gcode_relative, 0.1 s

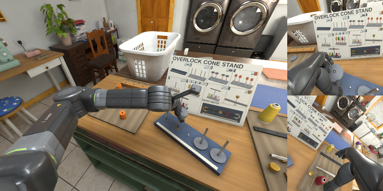R 469 -315 1115, 0 0 -100, 100 0 0, 96, tips 15 -12 123, 21 106 124, 4 106 125, -13 107 122, -28 104 102. L 514 58 933, 16 -44 -88, -94 -34 0, 34, tips 16 -13 110, 15 -80 111, 6 -44 65, -10 -42 58, -22 -40 53. Base. Head 25 35. Camera 118 37 1337, 69 35 -63, 43 -90 -4

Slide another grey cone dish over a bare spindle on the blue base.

T2 G91 G1 X-0.4 Y-0.4 Z-11.3 A0.0 B0.0 C0.0 S19.8
